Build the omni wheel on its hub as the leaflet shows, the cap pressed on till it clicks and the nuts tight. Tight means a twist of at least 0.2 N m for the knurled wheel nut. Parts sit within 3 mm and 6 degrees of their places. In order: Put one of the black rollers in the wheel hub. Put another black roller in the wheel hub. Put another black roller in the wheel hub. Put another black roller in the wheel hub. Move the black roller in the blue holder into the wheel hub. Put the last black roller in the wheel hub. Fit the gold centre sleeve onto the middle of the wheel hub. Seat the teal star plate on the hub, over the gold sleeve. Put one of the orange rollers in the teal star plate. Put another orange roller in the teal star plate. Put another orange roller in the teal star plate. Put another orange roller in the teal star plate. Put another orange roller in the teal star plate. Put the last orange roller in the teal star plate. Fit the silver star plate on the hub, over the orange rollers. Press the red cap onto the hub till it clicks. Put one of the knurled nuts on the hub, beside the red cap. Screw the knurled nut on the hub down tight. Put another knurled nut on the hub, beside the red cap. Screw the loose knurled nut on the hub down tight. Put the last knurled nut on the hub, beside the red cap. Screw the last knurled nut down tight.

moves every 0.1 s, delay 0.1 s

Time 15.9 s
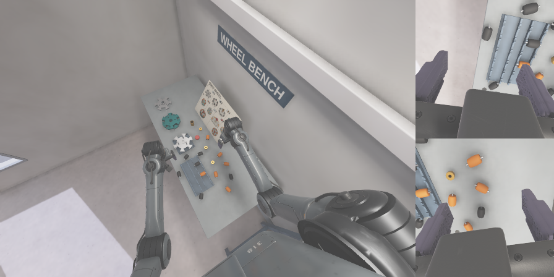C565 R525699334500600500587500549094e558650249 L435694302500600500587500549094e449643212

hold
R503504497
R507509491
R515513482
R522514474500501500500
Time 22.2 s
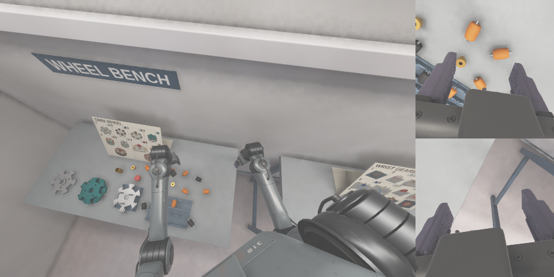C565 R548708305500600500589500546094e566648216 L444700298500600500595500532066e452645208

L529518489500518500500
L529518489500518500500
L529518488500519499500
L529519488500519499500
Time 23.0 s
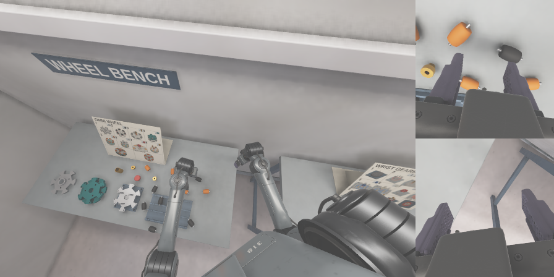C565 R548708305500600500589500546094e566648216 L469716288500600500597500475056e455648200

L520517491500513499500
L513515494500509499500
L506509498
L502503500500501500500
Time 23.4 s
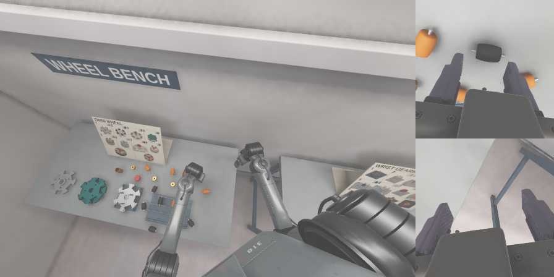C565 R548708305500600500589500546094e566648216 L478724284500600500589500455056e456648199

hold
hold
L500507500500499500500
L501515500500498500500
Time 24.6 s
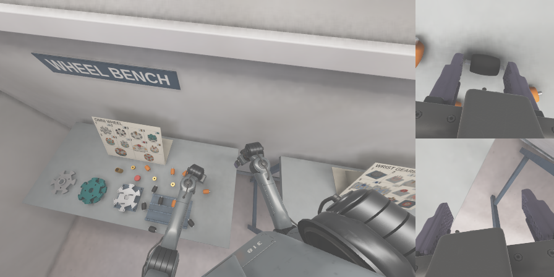C565 R548708305500600500589500546094e566648216 L479731284500600500590500457056e455647202

hold
hold
hold
hold
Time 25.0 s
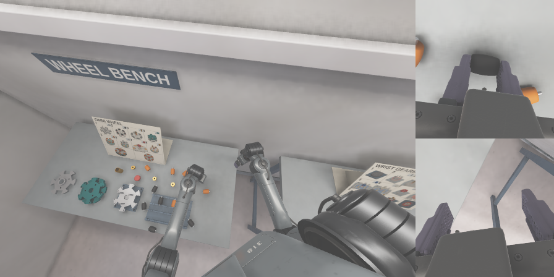C565 R548708305500600500589500546094e566648216 L479731284500600500590500457037e456647202

hold
L497490500500501500500
L492481499
L476479496500502500500
L461481494500503500500
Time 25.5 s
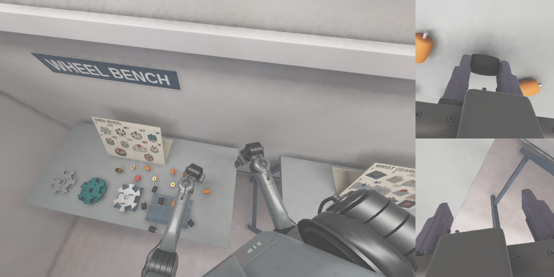C565 R548708305500600500589500546094e566648216 L477726283500600500590500456037e455648200

L452484493500503500500
L450488493500504500500
L449491493500504500500
L449492493500504500500
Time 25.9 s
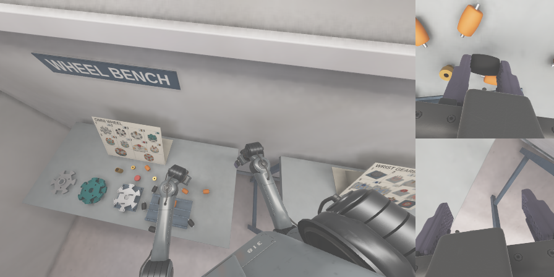C565 R548708305500600500589500546094e566648216 L456719281500600501587500451037e451649193

L449491493500504500500
L449491493500504501500
L449491493500504501500
L449491493500504500500
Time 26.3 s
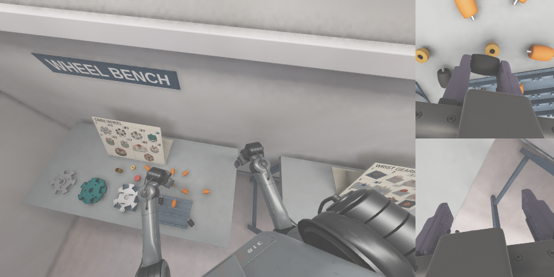C565 R548708305500600500589500546094e566648216 L433716278500600501584500445037e449650191

L449491493500504500500
L449491493500504501500
L449491493499504501500
L449491493499504500500
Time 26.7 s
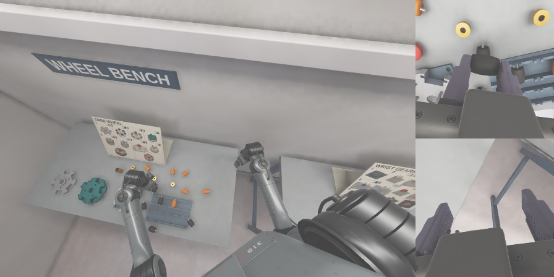C565 R548708305500600500589500546094e566648216 L410712275500600501580500440037e445649194

L449491493500504500500
L450494492500504500500
L457507493500503500500
L466520496500502501500
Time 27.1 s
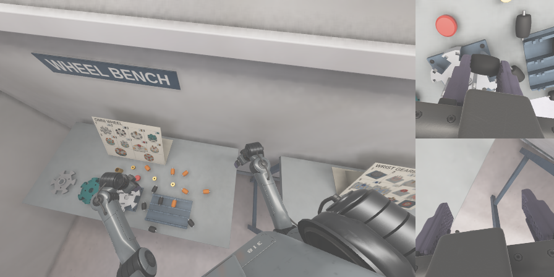C565 R548708305500600500589500546094e566648216 L388709272501600500576500435037e436646199

L480524497500501501500
L493521499
L500513500
L500505500
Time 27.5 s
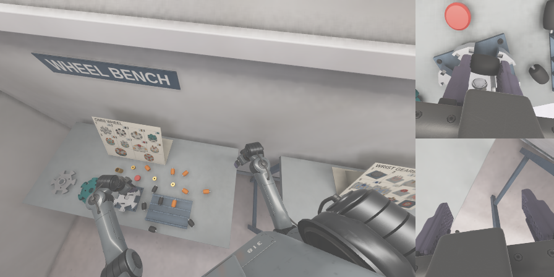C565 R548708305500600500589500546094e566648216 L381719271500600500575500434037e426643199

hold
hold
L502509500
L502519499
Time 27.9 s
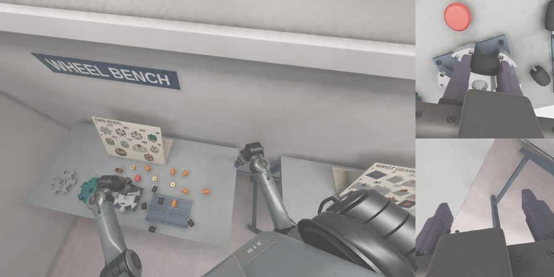C565 R548708305500600500589500546094e566648216 L381719271500600500575500434037e425643199

L501519498
L500514499500500500520
L500508500
hold
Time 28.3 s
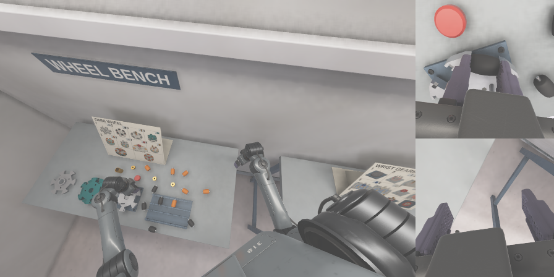C565 R548708305500600500589500546094e566648216 L381727270500600500575500434037e423642200

L500500500
hold
hold
hold
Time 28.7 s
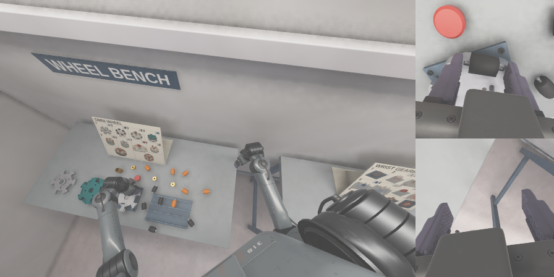C565 R548708305500600500589500546094e566648216 L381727270500600500575500434057e423642200

hold
L500489500
L502478500
L511471495
L522469489500501500500
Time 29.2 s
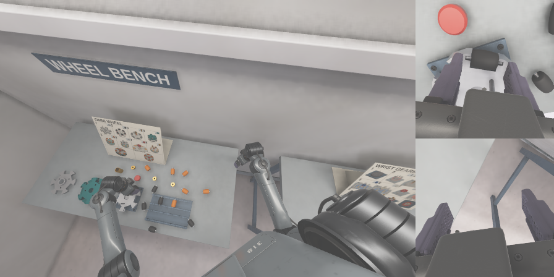C565 R548708305500600500589500546094e566648216 L381722270500600500575500434057e424643199

L533479481
L541492477499501500500
L545501475499502500500
L546505476
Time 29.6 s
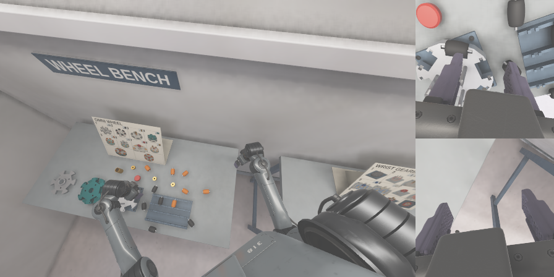C565 R548708305500600500589500546094e566648216 L394713263500600500574501433057e440649191

L546507476500502499500
L546507476500502499500
L546506476500502500500
L546506476500502500500
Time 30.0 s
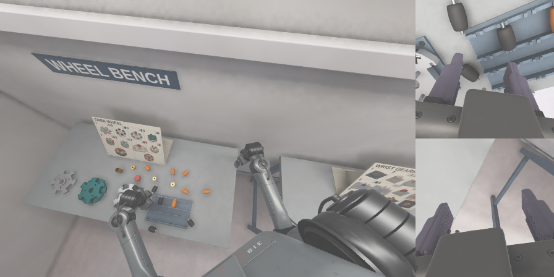C565 R548708305500600500589500546094e566648216 L415715252500600500572500431057e453651176

L545506475500502499500
L545506476500502499500
L545506476
L544506477500502500500
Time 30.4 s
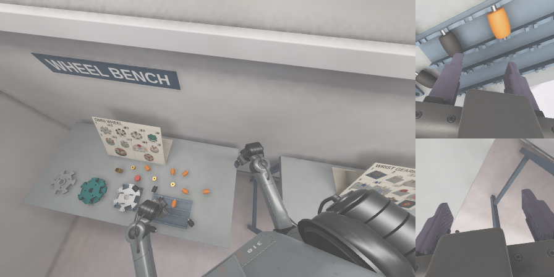C565 R548708305500600500589500546094e566648216 L435718241500600500570501429057e456649159

L544506477
L545506476500502499500
L545507476500502499500
L541507478500502499500
